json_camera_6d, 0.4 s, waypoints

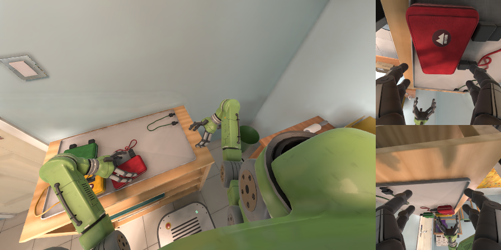R 47 70 730, -62 62 48, 30 75 -59, 103, tips 18 -60 146, 18 59 146, -18 59 146, -18 -59 146. L -304 203 625, 43 26 87, -61 -63 49, 122, tips 19 69 147, 18 -68 147, -18 -69 147, -18 69 147. Base. Head -22 52. Camera 704, 0 -62 -79
{"right": {"position": [0.047, 0.070, 0.730], "rotation": [0.728, 0.217, 0.650, 0.298, 0.754, -0.586], "gripper": 0.103, "thumb": [0.018, -0.060, 0.146], "index": [0.018, 0.059, 0.146], "middle": [-0.018, 0.059, 0.146], "ring": [-0.018, -0.059, 0.146]}, "left": {"position": [-0.304, 0.203, 0.625], "rotation": [-0.667, 0.736, 0.113, -0.608, -0.626, 0.489], "gripper": 0.122, "thumb": [0.019, 0.069, 0.147], "index": [0.018, -0.068, 0.147], "middle": [-0.018, -0.069, 0.147], "ring": [-0.018, 0.069, 0.147]}, "base": [0.000, 0.000, 0.000], "head": [-0.378, 0.905]}

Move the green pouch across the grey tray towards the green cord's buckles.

{"right": {"position": [0.045, 0.071, 0.730], "rotation": [0.728, 0.217, 0.650, 0.298, 0.754, -0.585], "gripper": 0.103, "thumb": [0.019, -0.060, 0.146], "index": [0.018, 0.059, 0.146], "middle": [-0.018, 0.060, 0.146], "ring": [-0.018, -0.060, 0.146]}, "left": {"position": [-0.313, 0.203, 0.623], "rotation": [-0.663, 0.741, 0.109, -0.614, -0.621, 0.488], "gripper": 0.126, "thumb": [0.019, 0.074, 0.147], "index": [0.018, -0.074, 0.147], "middle": [-0.018, -0.074, 0.147], "ring": [-0.018, 0.074, 0.147]}, "base": [0.000, 0.000, 0.000], "head": [-0.377, 0.904]}
